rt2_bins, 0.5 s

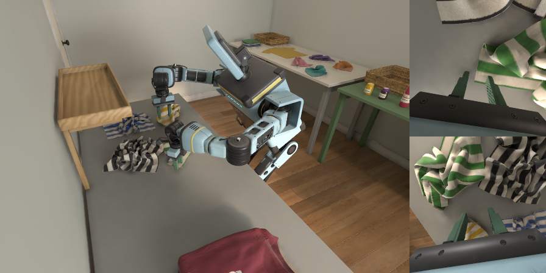R 533 -133 957, 0 -1 -100, 100 -1 0, 45. L 552 128 818, -3 -4 -100, -72 -70 5, 38. Base. Camera 817 1029 1611, -34 -76 -56, -91 41 0

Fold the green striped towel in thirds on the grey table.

0 128 128 128 128 128 128 151 128 128 121 128 128 128 167 128 128 128
